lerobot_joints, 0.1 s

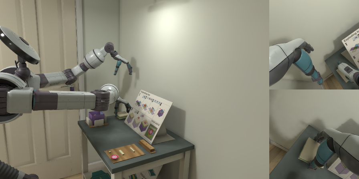R joints 116 -4 -93 69 49 -71 72, 837 304 840, 2 0 -100, 99 15 2, 96, tips 21 0 153, 34 116 155, 9 117 154. L joints 116 49 -45 81 62 -93 20, 874 411 1178, 0 0 -100, -100 0 0, 119, tips 22 14 152, 30 -130 154, 6 -130 154. Torso joints 352. Base. Camera 351 -1244 1400, 35 91 -21, 93 -36 2
{"right_j1.pos": 116.2, "right_j2.pos": -3.6, "right_j3.pos": -92.9, "right_j4.pos": 68.9, "right_j5.pos": 48.8, "right_j6.pos": -70.6, "right_j7.pos": 71.9, "right_grip.pos": 80, "right_thumb_x.pos": 21.1, "right_thumb_y.pos": 0.1, "right_thumb_z.pos": 153.3, "right_index_x.pos": 33.9, "right_index_y.pos": 115.9, "right_index_z.pos": 154.6, "right_middle_x.pos": 9.0, "right_middle_y.pos": 116.7, "right_middle_z.pos": 154.3, "left_j1.pos": 115.6, "left_j2.pos": 48.8, "left_j3.pos": -45.5, "left_j4.pos": 80.9, "left_j5.pos": 61.6, "left_j6.pos": -93.0, "left_j7.pos": 20.3, "left_grip.pos": 100, "left_thumb_x.pos": 21.6, "left_thumb_y.pos": 13.6, "left_thumb_z.pos": 151.9, "left_index_x.pos": 29.9, "left_index_y.pos": -129.6, "left_index_z.pos": 153.6, "left_middle_x.pos": 5.8, "left_middle_y.pos": -130.2, "left_middle_z.pos": 154.5, "t1.pos": 351.9, "forward.pos": 0.0, "left.pos": 0.0, "turn_left.pos": 0.0}

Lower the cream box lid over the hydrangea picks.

{"right_j1.pos": 118.5, "right_j2.pos": -3.3, "right_j3.pos": -91.8, "right_j4.pos": 69.9, "right_j5.pos": 50.8, "right_j6.pos": -72.3, "right_j7.pos": 71.2, "right_grip.pos": 68, "right_thumb_x.pos": 21.9, "right_thumb_y.pos": 13.1, "right_thumb_z.pos": 154.1, "right_index_x.pos": 33.7, "right_index_y.pos": 108.5, "right_index_z.pos": 155.4, "right_middle_x.pos": 8.9, "right_middle_y.pos": 110.7, "right_middle_z.pos": 154.1, "left_j1.pos": 115.7, "left_j2.pos": 48.8, "left_j3.pos": -45.5, "left_j4.pos": 80.9, "left_j5.pos": 61.6, "left_j6.pos": -93.0, "left_j7.pos": 20.3, "left_grip.pos": 100, "left_thumb_x.pos": 21.6, "left_thumb_y.pos": 13.5, "left_thumb_z.pos": 151.9, "left_index_x.pos": 29.9, "left_index_y.pos": -129.6, "left_index_z.pos": 153.6, "left_middle_x.pos": 5.8, "left_middle_y.pos": -130.2, "left_middle_z.pos": 154.5, "t1.pos": 351.1, "forward.pos": 0.0, "left.pos": 0.0, "turn_left.pos": 0.0}
